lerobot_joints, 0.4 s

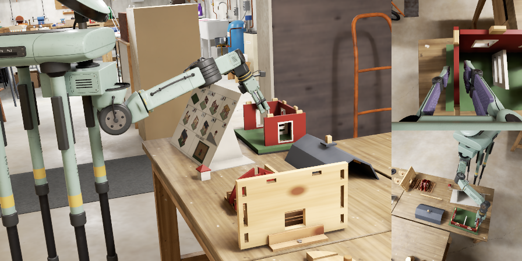R joints -21 109 -103 62 -92 76 66, 734 537 117, 43 13 -89, 31 -95 1, 30. Torso joints 611. Base. Camera 711 -1632 614, -12 96 -26, 99 11 -7
{"j1.pos": -21.0, "j2.pos": 108.9, "j3.pos": -103.5, "j4.pos": 61.9, "j5.pos": -91.6, "j6.pos": 76.1, "j7.pos": 65.5, "grip.pos": 25, "t1.pos": 611.0, "forward.pos": 0.0, "left.pos": 0.0, "turn_left.pos": 0.0}

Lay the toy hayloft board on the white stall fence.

{"j1.pos": -20.7, "j2.pos": 110.3, "j3.pos": -102.6, "j4.pos": 62.4, "j5.pos": -90.7, "j6.pos": 77.2, "j7.pos": 65.1, "grip.pos": 25, "t1.pos": 611.0, "forward.pos": 0.0, "left.pos": 0.0, "turn_left.pos": 0.0}
